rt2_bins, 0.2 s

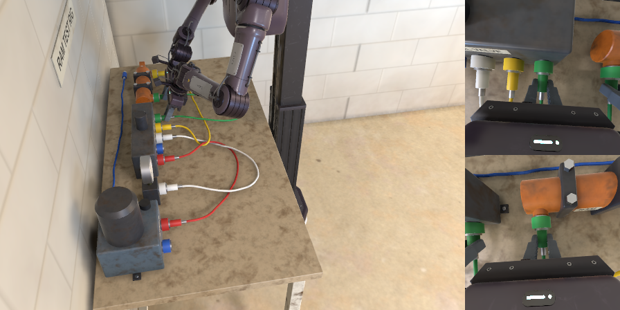R 387 -110 56, 42 1 -91, 1 -100 0, 18. L 385 35 56, 42 0 -91, 0 -100 0, 18. Base. Camera 339 1400 1088, -11 -72 -68, -99 16 -1

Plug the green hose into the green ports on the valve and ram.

0 128 128 127 128 129 128 162 128 128 128 128 128 128 162 128 128 128
